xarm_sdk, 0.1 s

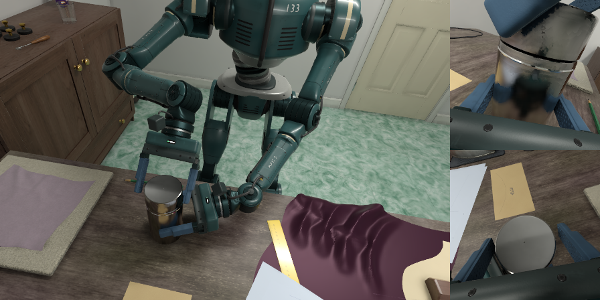R 615 -171 150, 72 -5 -69, -7 -100 0, 95. L 614 -176 62, 37 -92 -10, -93 -37 0, 79. Camera 977 -31 613, -75 -4 -66, -13 99 9
right.set_servo_cartesian([615.2, -170.7, 149.6, 179.7, -46.2, -3.7])
right.set_gripper_position(734)
left.set_servo_cartesian([613.7, -175.9, 61.8, 178.5, -84.2, -66.6])
left.set_gripper_position(609)

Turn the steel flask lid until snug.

right.set_servo_cartesian([615.5, -170.4, 148.6, 179.7, -46.2, 15.9])
left.set_servo_cartesian([614.0, -175.9, 61.8, 176.9, -84.0, -65.0])
left.set_gripper_position(532)
